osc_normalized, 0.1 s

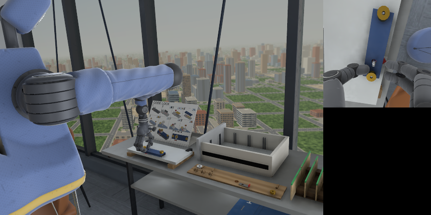R 749 260 61, 0 0 -100, -96 -27 0, 36, tips 0 -30 159, 15 29 160, -15 29 160. Base. Camera -163 -959 684, 64 73 -23, 74 -67 -8

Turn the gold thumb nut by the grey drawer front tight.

[-0.006, 0.087, -0.005, 0.000, 0.000, 0.000, 0.53, 0.000, 0.000, 0.000, 0.000, 0.000, 0.000, 0.000, 0.000, 0.000, 0.000, 0.000, 0.000]
